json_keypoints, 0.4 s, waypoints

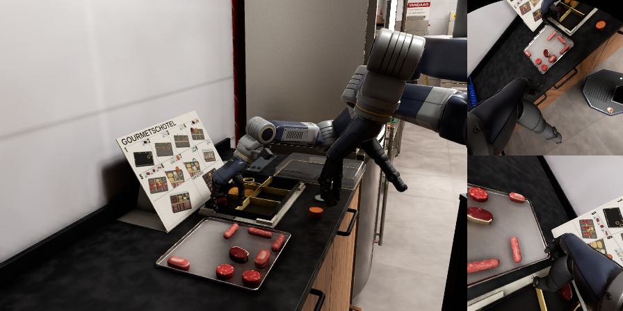R 533 -229 64, 0 0 -100, 96 29 0, 40, tips 15 9 124, 15 84 126, 6 44 74, -10 40 66, -21 39 59. L 303 185 272, -30 22 -93, -76 53 37, 96, tips 15 12 123, 21 -106 124, 4 -106 125, -13 -107 122, -28 -104 102. Base. Camera 567 792 549, -5 -95 -31, -100 6 -3
{"right": {"points": [533.4, -228.6, 183.5, 504.7, -237.4, 63.6, 561.7, -220.4, 63.5], "thumb": [14.9, 9.2, 124.4], "index": [14.7, 83.9, 125.6], "middle": [6.1, 43.6, 74.1], "ring": [-9.8, 40.1, 65.7], "little": [-21.0, 39.0, 59.5]}, "left": {"points": [339.8, 158.6, 383.4, 259.3, 215.9, 293.8, 347.5, 154.3, 250.4], "thumb": [15.1, 12.0, 123.1], "index": [21.1, -105.7, 124.2], "middle": [4.0, -106.2, 125.3], "ring": [-12.5, -106.9, 121.5], "little": [-28.1, -104.4, 102.2]}, "base": [0.0, 0.0, 0.000]}

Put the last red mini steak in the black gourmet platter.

{"right": {"points": [522.0, -158.9, 183.4, 492.1, -154.0, 63.5, 551.3, -163.1, 63.3], "thumb": [14.9, 9.3, 124.4], "index": [14.8, 83.3, 125.6], "middle": [6.1, 43.6, 74.3], "ring": [-9.9, 40.4, 64.9], "little": [-20.8, 38.9, 59.5]}, "left": {"points": [339.7, 158.5, 383.5, 259.2, 215.8, 293.9, 347.4, 154.2, 250.5]}, "base": [0.1, -0.1, 0.000]}
